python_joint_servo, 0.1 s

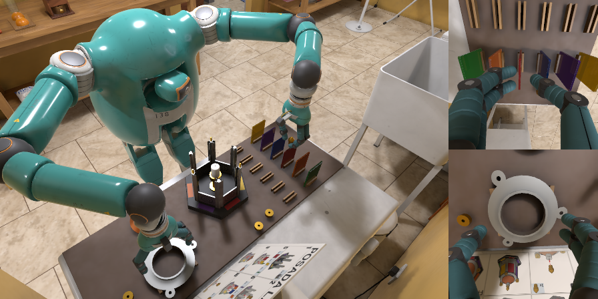R joints 87 65 -70 85 93 -87 -52, 536 -286 87, -1 1 -100, 0 100 1, 104, tips 0 -61 145, 12 60 147, -12 60 147. L joints 91 62 -66 96 -86 93 -127, 498 203 134, 0 -1 -100, -100 2 0, 19, tips 0 18 146, 12 -17 146, -12 -18 147. Torso joints 467. Base. Camera 847 -362 777, -51 44 -74, 65 76 0
right.servo_j([1.510, 1.141, -1.226, 1.482, 1.627, -1.515, -0.900])
right.gripper.move(0.104)
right.move_thumb(0.000, -0.061, 0.145)
right.move_index(0.012, 0.060, 0.147)
right.move_middle(-0.012, 0.060, 0.147)
left.servo_j([1.585, 1.076, -1.154, 1.679, -1.497, 1.623, -2.213])
left.gripper.move(0.019)
left.move_thumb(0.000, 0.018, 0.146)
left.move_index(0.012, -0.017, 0.146)
left.move_middle(-0.012, -0.018, 0.147)
torso.move(0.467)
base.move(0.000, 0.000, 0.000)

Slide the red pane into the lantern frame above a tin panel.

right.move_thumb(0.000, -0.061, 0.146)
left.servo_j([1.570, 1.089, -1.157, 1.664, -1.513, 1.610, -2.219])
left.move_thumb(0.000, 0.018, 0.145)
left.move_index(0.012, -0.018, 0.146)
